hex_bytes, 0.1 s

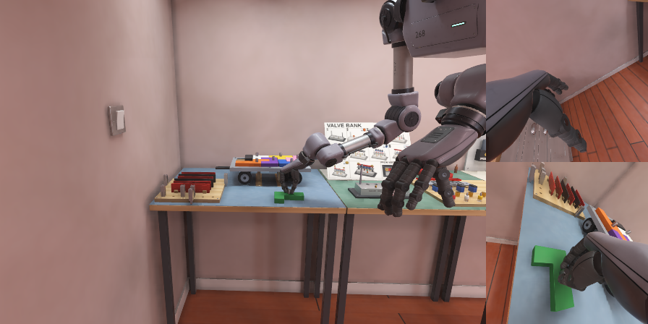R 185 393 1095, 0 100 0, -81 0 59, 8, tips 15 34 125, 21 58 126, 5 56 126, -11 40 66, -27 38 60. L 304 193 466, 3 100 -9, 99 -2 12, 96, tips 15 12 123, 26 -105 124, 5 -106 125, -16 -106 122, -40 -102 103. Base. Camera 415, 0 24 97, 100 0 0

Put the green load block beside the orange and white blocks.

800800800800800800FFF80D87B7DE7FC7E37EB8007D37E68007FC7E48007FF7EE800800800800800800000800800800800800800800800800800800800800800800800800800
